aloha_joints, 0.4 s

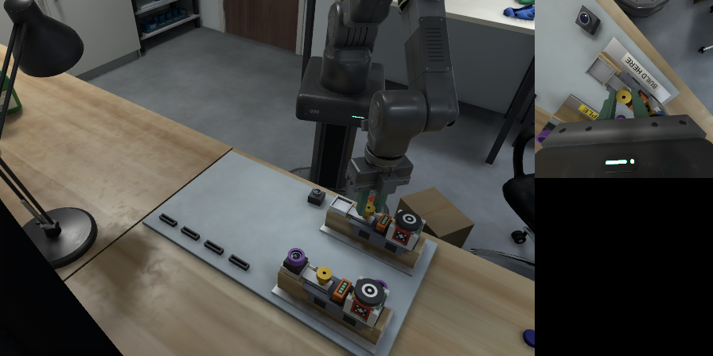R joints -17 49 81 0 50 171, 595 91 857, 0 0 -100, -43 90 0, 26. Torso joints 453. Base. Camera 1187 1 1425, -73 -15 -66, -22 98 2
[-0.291, 0.863, 1.406, -0.004, 0.874, 2.986, 0.24, 0.453, 0.000, 0.000, 0.000]

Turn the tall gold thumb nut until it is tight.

[-0.292, 0.866, 1.406, -0.004, 0.873, 2.981, 0.38, 0.453, 0.000, 0.000, 0.000]
